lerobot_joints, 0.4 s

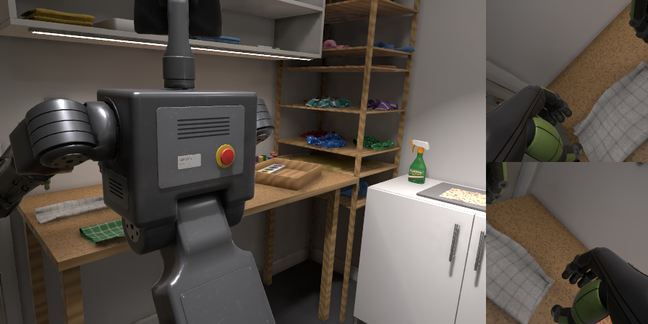R joints 56 9 -36 74 23 -81 23, 645 -76 115, 1 0 -100, 98 17 1, 42, tips 15 18 124, 21 75 125, 4 75 125, -13 76 122, -27 78 109. L joints 56 16 -36 76 29 -80 20, 647 131 116, 1 1 -100, -98 18 -1, 42, tips 15 -18 125, 21 -76 125, 4 -75 125, -13 -76 122, -28 -78 109. Torso joints 462. Base. Camera -608 382 453, 73 -65 -22, -66 -75 3
{"right_j1.pos": 55.9, "right_j2.pos": 8.8, "right_j3.pos": -36.5, "right_j4.pos": 73.9, "right_j5.pos": 23.0, "right_j6.pos": -81.0, "right_j7.pos": 23.0, "right_grip.pos": 44, "right_thumb_x.pos": 15.2, "right_thumb_y.pos": 18.5, "right_thumb_z.pos": 124.3, "right_index_x.pos": 20.9, "right_index_y.pos": 75.2, "right_index_z.pos": 125.4, "right_middle_x.pos": 3.8, "right_middle_y.pos": 75.3, "right_middle_z.pos": 125.2, "right_ring_x.pos": -12.8, "right_ring_y.pos": 75.5, "right_ring_z.pos": 121.7, "right_little_x.pos": -27.3, "right_little_y.pos": 77.6, "right_little_z.pos": 109.5, "left_j1.pos": 55.9, "left_j2.pos": 16.0, "left_j3.pos": -36.2, "left_j4.pos": 75.7, "left_j5.pos": 28.9, "left_j6.pos": -79.9, "left_j7.pos": 19.8, "left_grip.pos": 43, "left_thumb_x.pos": 15.1, "left_thumb_y.pos": -18.5, "left_thumb_z.pos": 124.8, "left_index_x.pos": 20.9, "left_index_y.pos": -75.6, "left_index_z.pos": 124.8, "left_middle_x.pos": 3.6, "left_middle_y.pos": -74.8, "left_middle_z.pos": 125.1, "left_ring_x.pos": -12.6, "left_ring_y.pos": -75.6, "left_ring_z.pos": 121.8, "left_little_x.pos": -27.7, "left_little_y.pos": -77.7, "left_little_z.pos": 109.3, "t1.pos": 461.9, "forward.pos": 0.0, "left.pos": 0.0, "turn_left.pos": 0.0}

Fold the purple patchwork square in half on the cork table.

{"right_j1.pos": 55.5, "right_j2.pos": 9.5, "right_j3.pos": -36.2, "right_j4.pos": 76.2, "right_j5.pos": 23.4, "right_j6.pos": -82.9, "right_j7.pos": 23.4, "right_grip.pos": 44, "right_thumb_x.pos": 14.9, "right_thumb_y.pos": 18.1, "right_thumb_z.pos": 124.6, "right_index_x.pos": 20.9, "right_index_y.pos": 75.1, "right_index_z.pos": 125.4, "right_middle_x.pos": 3.4, "right_middle_y.pos": 75.3, "right_middle_z.pos": 125.3, "right_ring_x.pos": -12.7, "right_ring_y.pos": 75.2, "right_ring_z.pos": 121.7, "right_little_x.pos": -28.0, "right_little_y.pos": 77.0, "right_little_z.pos": 109.1, "left_j1.pos": 55.8, "left_j2.pos": 16.2, "left_j3.pos": -36.0, "left_j4.pos": 77.7, "left_j5.pos": 29.1, "left_j6.pos": -81.8, "left_j7.pos": 20.6, "left_grip.pos": 43, "left_thumb_x.pos": 15.1, "left_thumb_y.pos": -18.1, "left_thumb_z.pos": 124.8, "left_index_x.pos": 20.9, "left_index_y.pos": -75.0, "left_index_z.pos": 125.0, "left_middle_x.pos": 3.6, "left_middle_y.pos": -74.7, "left_middle_z.pos": 125.1, "left_ring_x.pos": -12.4, "left_ring_y.pos": -76.2, "left_ring_z.pos": 121.4, "left_little_x.pos": -27.6, "left_little_y.pos": -78.1, "left_little_z.pos": 109.5, "t1.pos": 461.9, "forward.pos": 0.0, "left.pos": -0.1, "turn_left.pos": 0.0}
